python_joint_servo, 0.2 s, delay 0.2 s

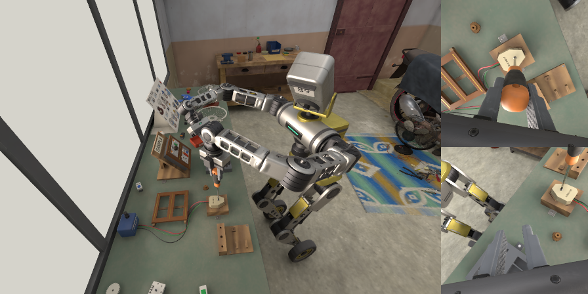R joints 104 40 -98 72 -35 92 94, 465 -139 216, -36 61 -71, 86 50 0, 23. L joints 107 17 -89 69 -76 101 -94, 509 70 222, 0 0 -100, -53 85 0, 30. Torso joints 329. Base. Camera 652 597 808, -23 -74 -63, -94 34 -5
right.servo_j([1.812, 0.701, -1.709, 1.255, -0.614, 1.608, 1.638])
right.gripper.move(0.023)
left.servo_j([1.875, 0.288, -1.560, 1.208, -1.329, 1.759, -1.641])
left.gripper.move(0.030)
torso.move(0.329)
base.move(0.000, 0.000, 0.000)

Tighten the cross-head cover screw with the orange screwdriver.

right.servo_j([1.812, 0.700, -1.709, 1.254, -0.614, 1.608, 1.638])
left.servo_j([1.860, 0.288, -1.535, 1.208, -1.348, 1.774, -1.918])
left.gripper.move(0.001)
